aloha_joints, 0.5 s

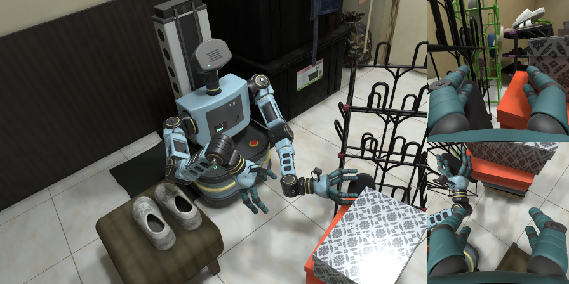R joints 88 28 -36 63 73 -108 88, 611 -212 525, 30 39 -87, 54 -82 -19, 102, tips 19 -59 131, 19 59 131, -19 59 131, -19 -59 131. L joints 54 -12 -46 47 112 77 -5, 709 104 390, 79 60 15, 61 -79 -5, 94, tips 19 55 131, 19 -55 131, -19 -55 131, -19 55 131. Torso joints 15. Camera 1122 -607 1260, -70 36 -62, 56 81 -17
[0.934, -0.203, -0.802, 0.814, 1.951, 1.352, -0.087, 0.84, 0.019, 0.055, 0.131, 0.019, -0.055, 0.131, -0.019, -0.055, 0.131, -0.019, 0.055, 0.131, 1.537, 0.492, -0.620, 1.092, 1.270, -1.890, 1.530, 0.91, 0.019, -0.059, 0.131, 0.019, 0.059, 0.131, -0.019, 0.059, 0.131, -0.019, -0.059, 0.131, 0.015]

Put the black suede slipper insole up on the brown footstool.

[1.069, -0.246, -0.657, 0.626, 2.001, 1.449, -0.112, 0.84, 0.019, 0.055, 0.131, 0.019, -0.055, 0.131, -0.019, -0.055, 0.131, -0.019, 0.055, 0.131, 1.536, 0.492, -0.620, 1.092, 1.270, -1.890, 1.530, 0.91, 0.019, -0.059, 0.131, 0.019, 0.059, 0.131, -0.019, 0.059, 0.131, -0.019, -0.059, 0.131, 0.015]
